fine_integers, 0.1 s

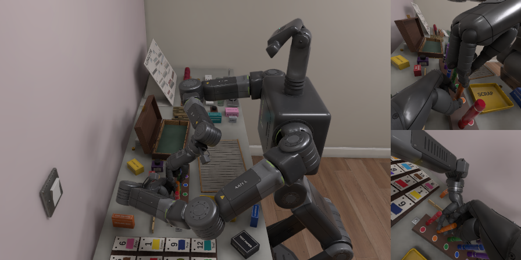R 381 97 146, 0 0 -100, 99 11 0, 0, tips 4 37 124, 27 55 125, 6 45 76, -10 40 68, -21 40 61. L 384 96 71, -75 -1 -67, -1 100 0, 4, tips 15 -32 124, 16 -58 125, 7 -44 66, -10 -41 59, -22 -41 54. Base. Camera 310 999 980, 1 -83 -56, -100 -2 2
38055,9691,14639,-20973,-23345,35,0,371,3667,12412,2741,5455,12498,625,4461,7606,-994,4028,6789,-2077,4025,6071,38353,9603,7107,174,-23004,69,395,1539,-3204,12395,1583,-5820,12493,654,-4380,6643,-1018,-4150,5922,-2174,-4090,5385,0,0,0

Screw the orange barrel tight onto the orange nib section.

38062,9695,14647,-20972,-23347,31,0,1072,4167,12412,2241,4855,12398,624,4453,7607,-997,4027,6781,-2052,4027,6092,38341,9601,7109,171,-23003,69,0,1567,-3586,12302,1618,-5342,12347,649,-4385,6663,-1029,-4146,5912,-2132,-4092,5402,-5,-1,0
